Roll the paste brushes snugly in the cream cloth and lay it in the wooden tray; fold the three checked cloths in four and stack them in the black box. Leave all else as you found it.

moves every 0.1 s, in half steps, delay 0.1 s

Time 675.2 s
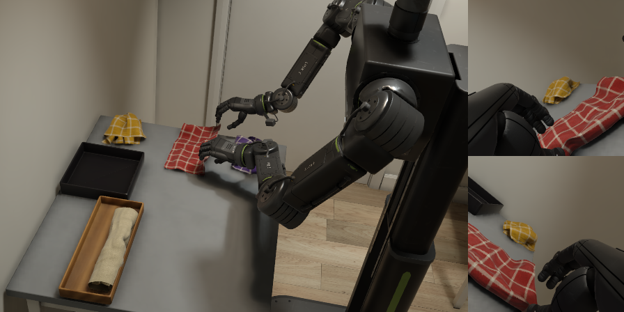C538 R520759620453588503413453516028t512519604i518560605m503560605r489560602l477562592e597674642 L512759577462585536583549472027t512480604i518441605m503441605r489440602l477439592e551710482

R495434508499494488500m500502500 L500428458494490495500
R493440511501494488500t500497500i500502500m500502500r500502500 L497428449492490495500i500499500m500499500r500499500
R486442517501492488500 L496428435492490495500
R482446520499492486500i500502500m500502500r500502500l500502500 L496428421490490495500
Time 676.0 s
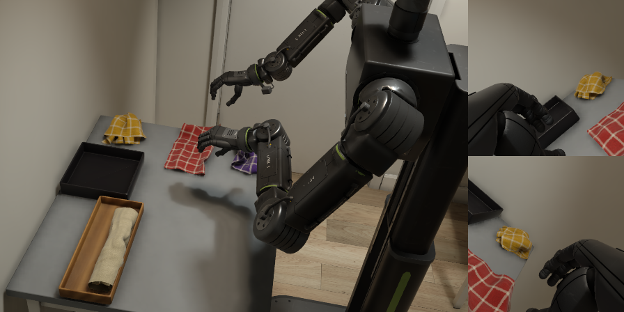C538 R515741625466594500406466510036t513515604i518564605m503564605r489564602l477566592e601658647 L510737556464590525588541476030t512482604i518439605m503439605r489439602l477437592e549710464

R474460523499490486500 L489432390492490495500e578528445
R476464522499492486500i500501500 L489434392492490497500e581524458
R476468518501492490500 L488440396492490499500e576520467
R478470516501492494500t500499500 L488442402494490499500e571516473
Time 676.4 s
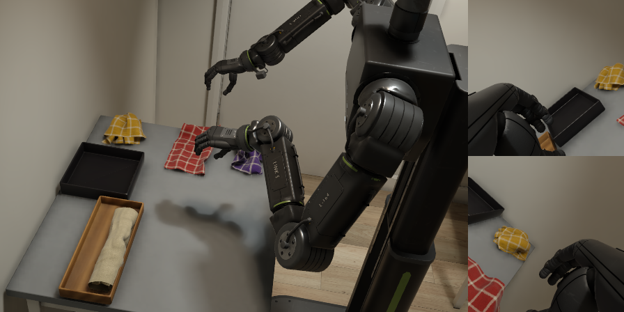C538 R512736629473596498404473506039t512514604i518565605m503566605r489566602l477568592e601654648 L509727542466592521590538479030t512482604i518439605m503439605r489439602l477437592e560714455

R482474514502492496500 L485446404496492500500e564512478
R485474513502492498500i499501500m500501500r500501500l500501500 L483446406496492502500e560510484
R485476513502494498500 L483448408496492502500e555508489
R485476513502494496500t500499500i500501500 L481450408e553508495
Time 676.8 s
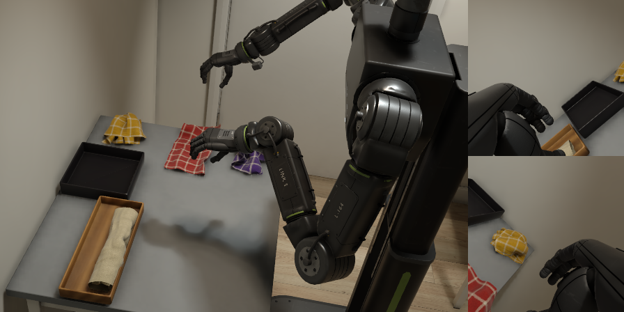C538 R508732631476597498403476501040t512513604i518566605m503566605r489567602l477568592e600652648 L506717525466592517591537482030t512482604i518439605m503439605r489439602l477437592e570716450

R485478511502494496500 L481452410498492502500e548508503
R487480511502492496500t500499500i500501500m500501500r500501500l500501500 L479454409498492502500e541508510
R487484509 L479454411498492502500e535508516
R489486509502494498500t500499500i500501500 L477456411498492502500e519502508
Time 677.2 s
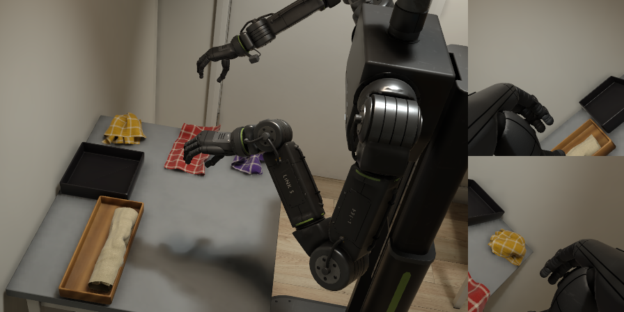C538 R506729633478598498403478498042t512512604i518567605m503567605r489567602l477569592e600651648 L503710513465592515591538484030t512482604i518439605m503439605r489439602l477437592e578718450

R489488507502492498500 L475458411498492500500e503498494
R489490507502492498500 L472464417e503502512
L478474440498496500500e504504522
L487486465e506506523
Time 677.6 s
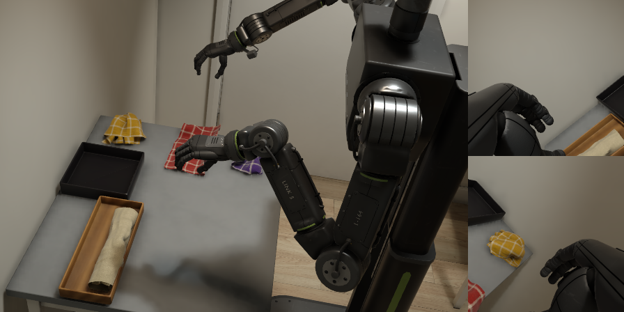C538 R504727635479598498402479494043t512511604i518567605m503567605r489568602l477570592e598650648 L499703499464592513592537487030t512482604i518439605m503439605r489439602l477437592e580718450

L497494486498498502500
hold
hold
hold
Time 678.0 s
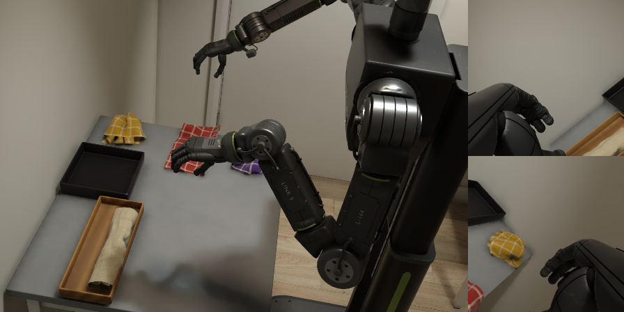C538 R503727635479598498402479492043t512511604i518567605m503567605r489568602l477570592e598650648 L497702495464592511592538488030t512482604i518439605m503439605r489439602l477437592e581718453

hold
hold
R508502501499490506500
R512502503497484514500
R508502505498482518500e498490502
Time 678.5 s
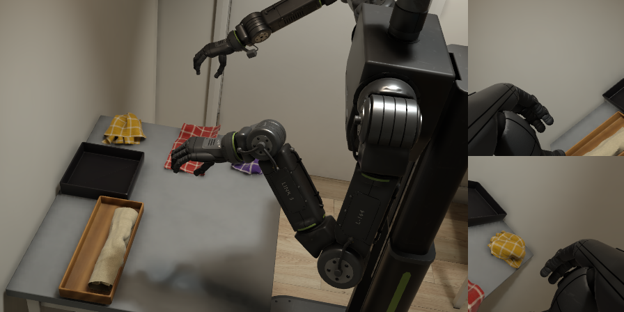C538 R504727635479598497403478490043t512511604i518567605m503567605r489568602l477570592e598650648 L497702495464592511592538488030t512482604i518439605m503439605r489439602l477437592e581718453

R507500507498484516500e490478503
R507498509499486512500e480468502 Le498500502
R511498507497486510500
R515500508497484510500
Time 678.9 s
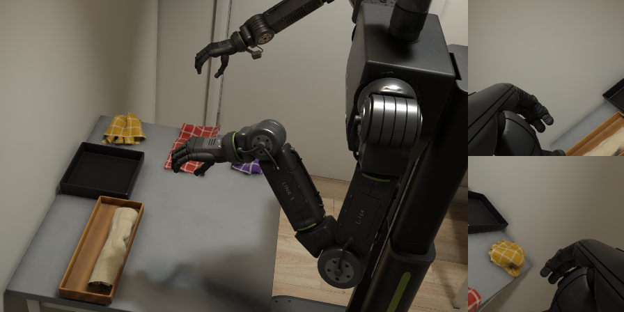C538 R504727636470595494406470482043t512511604i518567605m503567605r489568602l477570592e597648648 L497702495464592511592538488030t512482604i518439605m503439605r489439602l477437592e581718453

R517502508497480514500
R519502508496476518500e496506498
R519504508494474521500e496514498
R519504508494472521500e494520497
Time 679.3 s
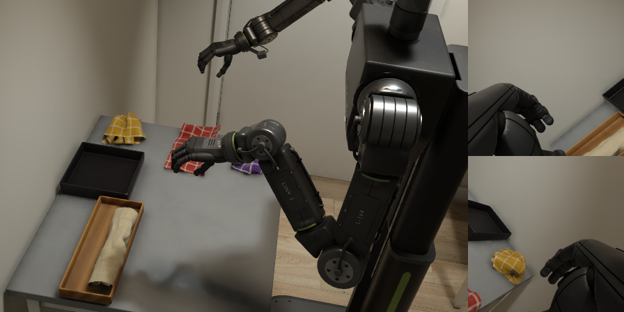C538 R506728638465593489411463474043t512511604i518567605m503567605r489568602l477570592e596646648 L497702495464592511592538488030t512482604i518439605m503439605r489439602l477437592e581719453

R519504508492472521500
R519504508490472521500
R519504508488472521500e474522495
R520504506486472521500e470528495
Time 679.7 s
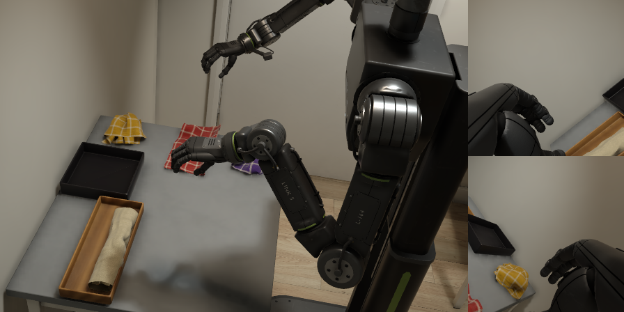C538 R509728639456587478422450462043t512511604i518567605m503567605r489568602l477570592e595648648 L497702495464592511592538488030t512482604i518439605m503439605r489439602l477437592e581719453

R521504506486472521500e471532493
R521504506486472521500e469534491
R520504506488472521500e467538489
R518504504490476517500e471536489
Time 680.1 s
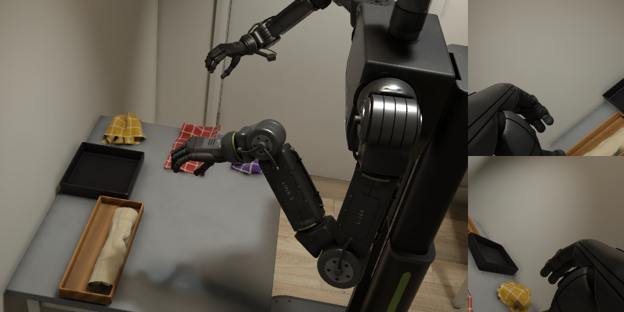C538 R511729640451580466433441456043t512511604i518567605m503567605r489568602l477570592e590653647 L497702495464592511592538488030t512482604i518439605m503439605r489439602l477437592e581719453

R512504501493484511500
hold
R504500498
hold
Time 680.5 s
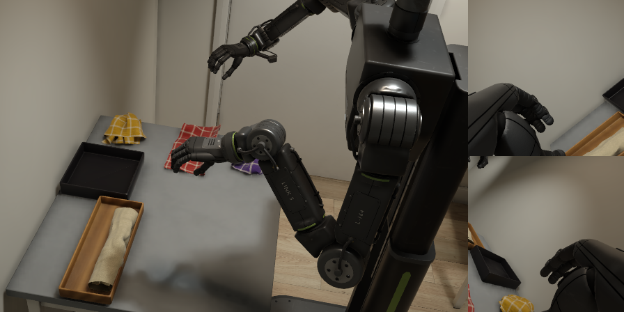C538 R513730641450575457442434452043t512511604i518567605m503567605r489568602l477570592e587657646 L497702495464592511592538488030t512482604i518439605m503439605r489439602l477437592e581718453

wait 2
R502500498 L500502498
R502508496e498512500 L500510498e498512500
R502522496e500526500 L502524496e498526500
R502538496e500542500 L502540496e498542500
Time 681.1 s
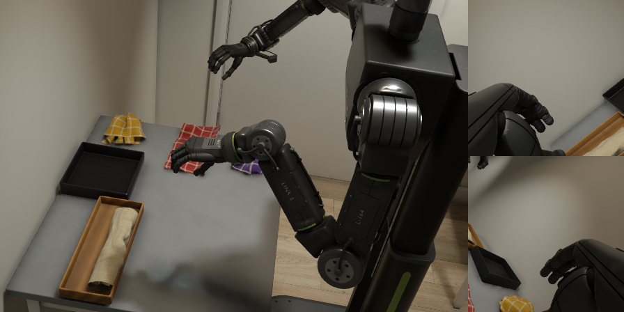C538 R513730641449575457443433452043t512511604i518567605m503567605r489568602l477570592e586658646 L497702495463592511592538488030t512482604i518439605m503439605r489439602l477437592e581719453

R502554498e496556498 L502556496e502552500
R502568498e490568495 L502568498e508556499
R500566498e490568497 L502568498e508558499
R502562498e494564497 L502564498e504558500
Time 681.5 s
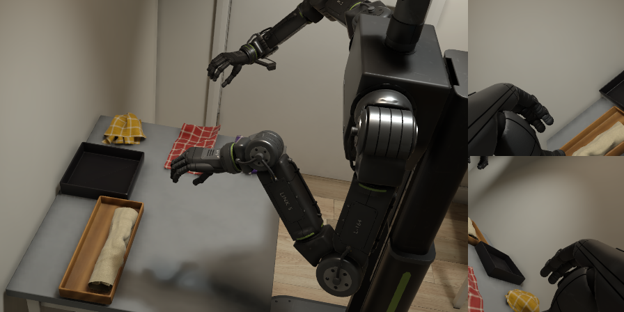C538 R513738641449575457443433452043t512511604i518567605m503567605r489568602l477570592e586665645 L497710495464592511592538488030t512482604i518439605m503439605r489439602l477437592e582726453

R500556498e498560500 L502558498e498558500
R502554498e500560500 L502556498e496558502
R502554498e500558500 L500556498e496558502
R502554498e500558500 L500554496e496558502
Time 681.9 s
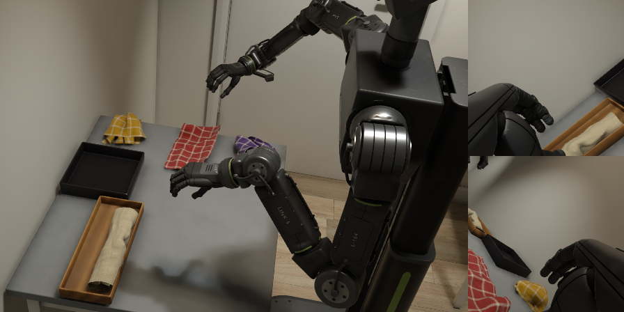C538 R513748641449575457443433452043t512511604i518567605m503567605r489568602l477570592e585675645 L497720495464592511592538488030t512482604i518439605m503439605r489439602l477437592e583735452

R500556498e498560500 L500556496e498558502
R500556498e498560500 L502556496e498558502
R502556498e498560500 L502556498e498558502
R502556498e498558500 L502558498e498558502
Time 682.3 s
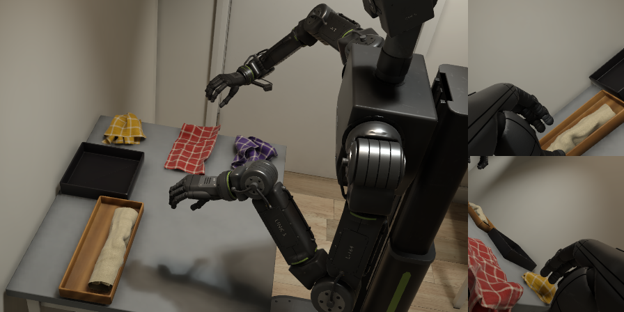C538 R513757641449575457443433452043t512511604i518567605m503567605r489568602l477570592e585684645 L497729495464592511592538488030t512482604i518439605m503439605r489439602l477437592e583744452

R502550498e502556500 L502552498e494558501
R500540498e508548503 L502542498e487556505
R502524498 L502526498e487540505
Le492522503
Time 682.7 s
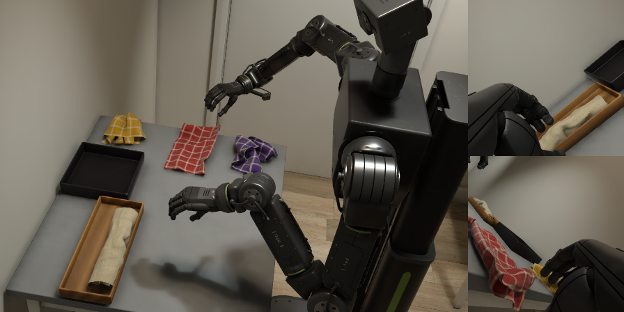C538 R513765641449575457443433452043t512511604i518567605m503567605r489568602l477570592e586693645 L497737495464592511592538488030t512482604i518439605m503439605r489439602l477437592e582753452

hold
hold
hold
R500502496t500498500i500502500m500502500r500502500l500502500
R499504494498498502500
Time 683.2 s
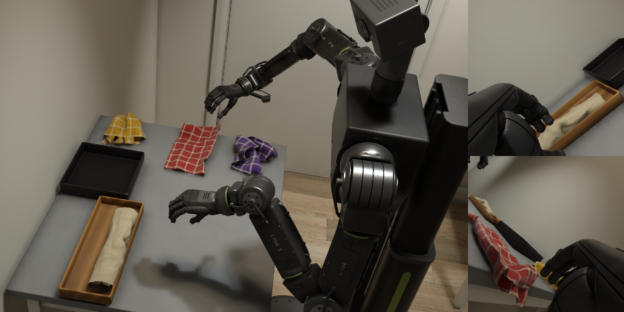C538 R513767641449575457443433452043t512511604i518567605m503567605r489568602l477570592e587695646 L497739495463592511592538488030t512482604i518439605m503439605r489439602l477437592e581756453

R499508492497498506500
R499510490495500506500
R499512490495500508500
R499512490495500508500t500497500i500502500m500502500r500503500l500502500
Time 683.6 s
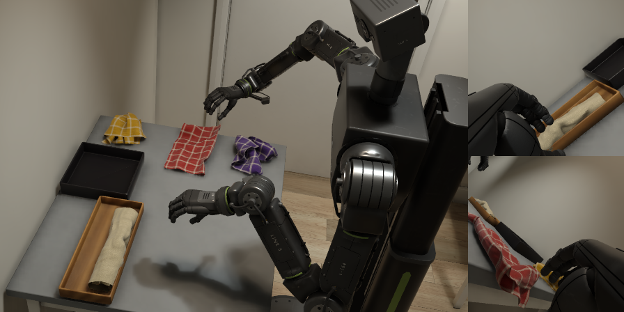C538 R513768640449573456444432452047t512510604i518569605m503569605r489569602l477572592e585696645 L497739495464592511592538488030t512482604i518439605m503439605r489439602l477437592e581756453

R499510490495500508500
R499510490495500508500i500502500m500502500
R497510488493500507500
R497512488493500507500t500498500i500503500m500503500r501502500l500502499
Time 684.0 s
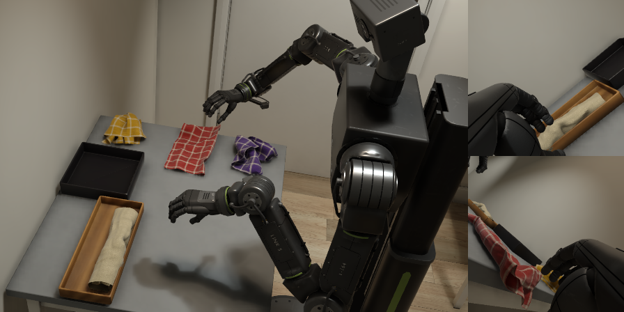C538 R512770639446570453447428455051t512507604i518571605m503571605r489572602l476574592e584699644 L497739495464592511592538488030t512482604i518439605m503439605r489439602l477437592e581756453

R497510488493500507500e493528489
R497510488495500508500
R497508488495500508500
R497508486495500508500t501497500i500502500m500502500r500502500l501502500
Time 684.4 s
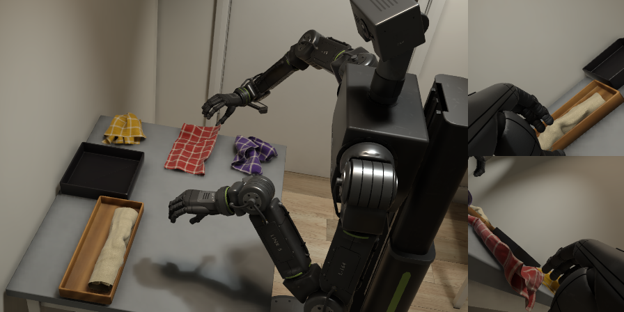C538 R511772637443566451450425457055t512506604i518574605m503574605r490574602l476575591e582703642 L497739495464592511592538488030t512482604i518439605m503439605r489439602l477437592e581756453

R495506485493500507500
R495506485493500509500t500498500l500501500
R495504485493500509500
R493502485
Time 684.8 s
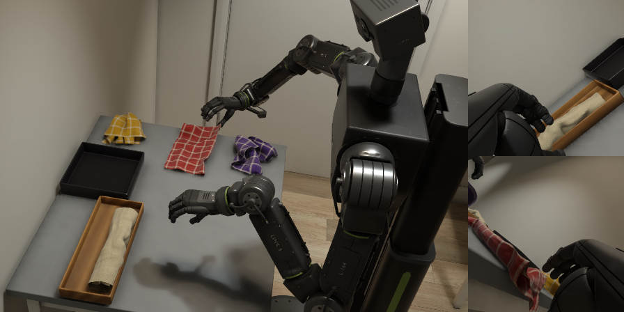C538 R511773635441562449453422459059t513503604i518575605m503575605r490575602l477577591e581707641 L497739495464592511592538488030t512482604i518439605m503439605r489439602l477437592e581756453

R493500485e500512496
R494500483e504508498
R494500483e504506500
R493498485
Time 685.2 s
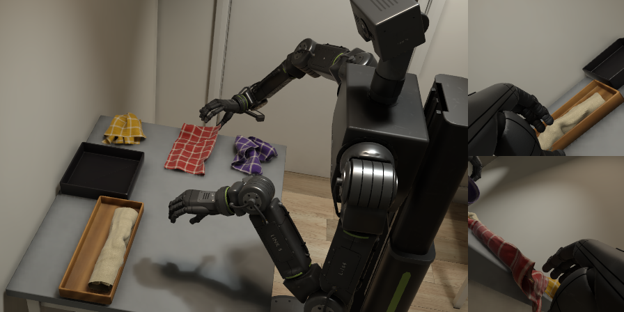C538 R509773633439559447456419461060t512503604i518575605m503575605r490576602l477577591e580709640 L497739495464592511592538488030t512482604i518439605m503439605r489439602l477437592e581756453

R493498485
R491498487
R491498485t500501500i500499500m500499500
R491498485
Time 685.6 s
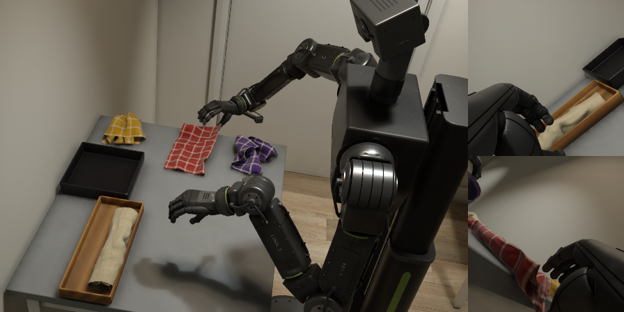C538 R508773631439559447456419461060t512503604i518575605m503575605r490576602l477577591e581709640 L497739495464592511592538488030t512482604i518439605m503439605r489439602l477437592e581756453

R491498485
R491498487
R491498487r500499500l500499500
R491498485
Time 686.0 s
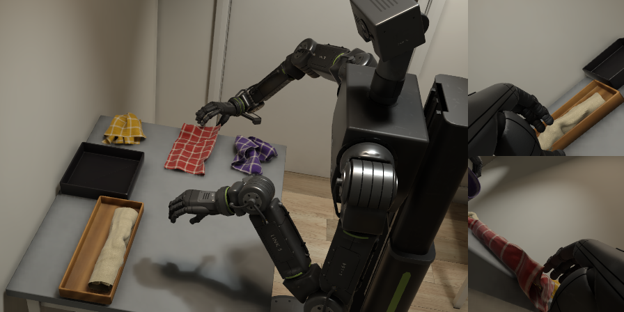C538 R506774629439559447456419461058t513504604i518575605m503575605r490576602l476577591e580709640 L497739495464592511592538488030t512482604i518439605m503439605r489439602l477437592e581756453

R491498485
R491498485
R491498487l501499501
R491498487
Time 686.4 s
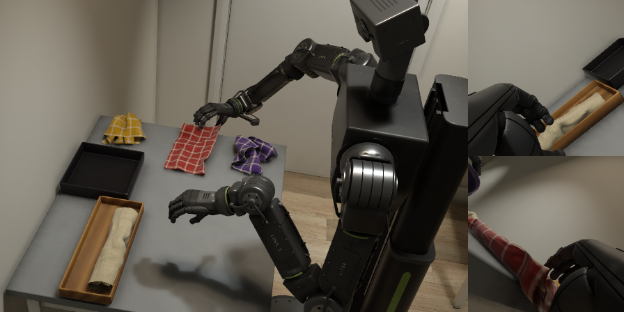C538 R505774627439559447456419461058t513504604i518575605m503575605r490575602l477576591e579709640 L497739495464592511592538488030t512482604i518439605m503439605r489439602l477437592e581756453

Rl501500500
Rl500501500
hold
hold
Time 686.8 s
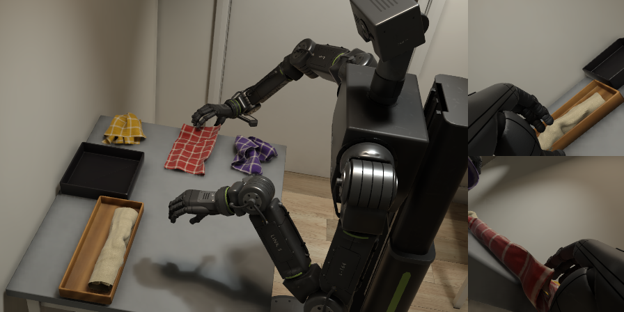C538 R503774625439559447456419461058t513504604i518575605m503575605r490575602l477576591e579709640 L497739495464592511592538488030t512482604i518439605m503439605r489439602l477437592e581756453

R502496498t500503500i500498500m500498500r500498500l500498501
R502494498t500505500m500499500r500495500l500495501
R502494500t500512500i500495500m500497500r500494500l500494500
R502492500t500504500m500495500r500496500l500497500
Rt500502500i500495500r500497500l500498500
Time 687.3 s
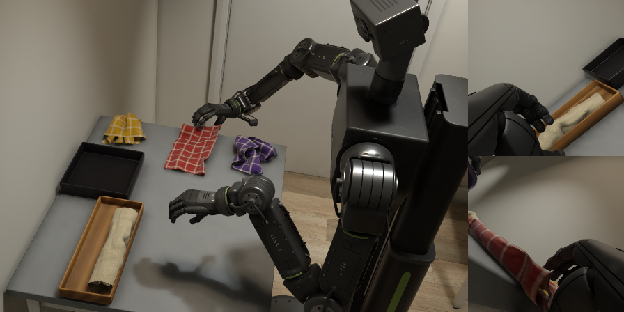C538 R504773626439559447456419461050t513509604i518572605m503573605r490570602l477571592e579709640 L497739495464592511592538488030t512482604i518439605m503439605r489439602l477437592e581756453

R502492500t500502500i500495500m500495500r500495500l500496500
R502492500i500495500m500495500
R502492500t500504500i500498500m500499500r500495500l500495500
R502492500t501511499i500495500m500497500r500496500l500496500
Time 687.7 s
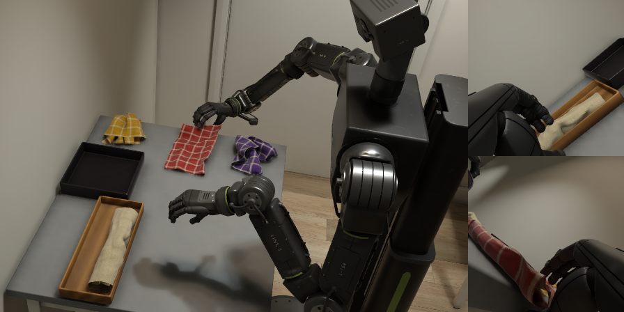C538 R504772626439559447456419461039t513514604i518565605m503566605r490565602l477566592e580708640 L497739495464592511592538488030t512482604i518439605m503439605r489439602l477437592e581756453

Rt500503500i500495500m500495500r500496500
R504494500t500503500i500495500r500496500l500496500
R504496500t499502501i500495500m500495500r500495500l500496500
R504498500i500495500m500495500r500495500l500496500
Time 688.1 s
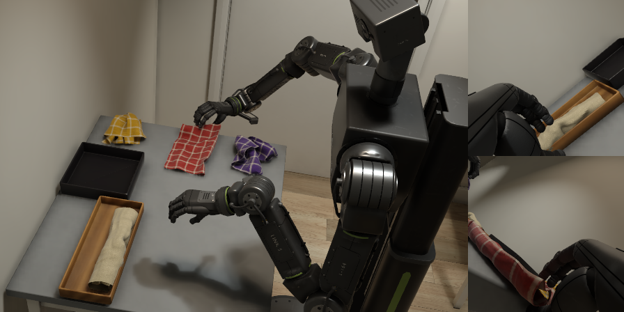C538 R504772626439559447456419461029t513519604i518560605m503562605r490560602l477562592e580707641 L497739495464592511592538488030t512482604i518439605m503439605r489439602l477437592e581756453

R504498500t500504500i500495500m500495500r500495500l500495500
R504498500t500505500i500495500m500495500r500495500l500495500
R504498500t500505500i500495500m500495500r500495500l500495500
R504498500t500505500i500495500m500495500r500495500l500495500
